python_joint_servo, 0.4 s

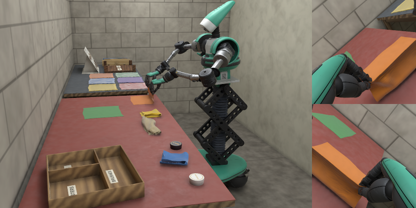R joints 82 64 -104 118 18 -38 79, 514 -162 87, 26 14 -96, 93 24 28, 0, tips 13 41 125, 17 51 126, 4 50 126, -13 47 122, -27 49 110. L joints 55 44 -75 115 13 -59 68, 512 46 85, 26 -13 -96, -93 23 -29, 0, tips 16 -44 124, 25 -50 126, 2 -46 125, -13 -47 121, -27 -48 110. Torso joints 278. Base. Camera 852 2248 641, -16 -95 -28, -99 16 0
right.servo_j([1.439, 1.125, -1.808, 2.067, 0.308, -0.671, 1.373])
right.gripper.move(0.000)
right.move_thumb(0.013, 0.041, 0.125)
right.move_index(0.017, 0.051, 0.126)
right.move_middle(0.004, 0.050, 0.126)
right.move_ring(-0.013, 0.047, 0.122)
right.move_little(-0.027, 0.049, 0.110)
left.servo_j([0.967, 0.761, -1.302, 2.006, 0.222, -1.026, 1.191])
left.gripper.move(0.000)
left.move_thumb(0.016, -0.044, 0.124)
left.move_index(0.025, -0.050, 0.126)
left.move_middle(0.002, -0.046, 0.125)
left.move_ring(-0.013, -0.047, 0.121)
left.move_little(-0.027, -0.048, 0.110)
torso.move(0.278)
base.move(0.000, 0.000, 0.000)

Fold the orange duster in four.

right.servo_j([1.586, 0.994, -1.862, 1.881, 0.796, -0.674, 1.077])
right.move_thumb(0.018, 0.069, 0.112)
right.move_index(0.020, 0.035, 0.119)
right.move_middle(0.005, 0.042, 0.122)
right.move_little(-0.027, 0.050, 0.110)
left.servo_j([1.082, 0.675, -1.278, 1.816, 0.560, -1.053, 1.007])
left.move_thumb(0.018, -0.069, 0.112)
left.move_index(0.019, -0.036, 0.119)
left.move_middle(0.005, -0.040, 0.122)
